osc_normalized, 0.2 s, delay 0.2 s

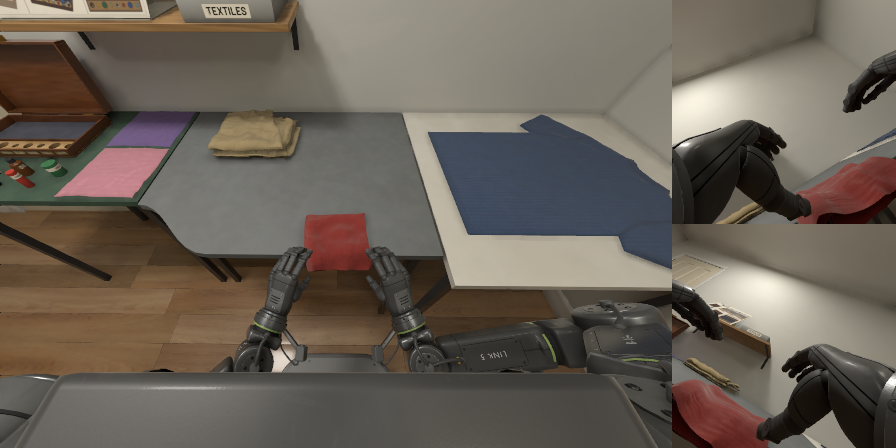R 339 -78 61, 82 42 -39, 41 5 91, 67, tips 12 0 105, 18 79 105, 4 79 105, -11 79 102, -23 77 91. L 340 65 59, 82 -41 -41, -43 5 -90, 66, tips 12 0 104, 18 -79 106, 3 -79 105, -10 -79 102, -24 -80 90. Base. Head 0 54. Camera 124 0 528, 58 0 -81, 0 -100 0

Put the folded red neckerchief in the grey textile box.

[-0.017, 0.043, -0.135, 0.002, -0.010, -0.017, -0.65, 0.000, 0.000, 0.000, 0.000, 0.000, 0.000, 0.000, 0.000, 0.000, 0.000, 0.000, 0.000, 0.000, 0.000, 0.000, -0.015, -0.043, -0.140, 0.003, -0.008, 0.012, -0.65, 0.000, 0.000, 0.000, 0.000, 0.000, 0.000, 0.000, 0.000, 0.000, 0.000, 0.000, 0.000, 0.000, 0.000, 0.000, 0.000, 0.000, 0.000, 0.000, 0.000]
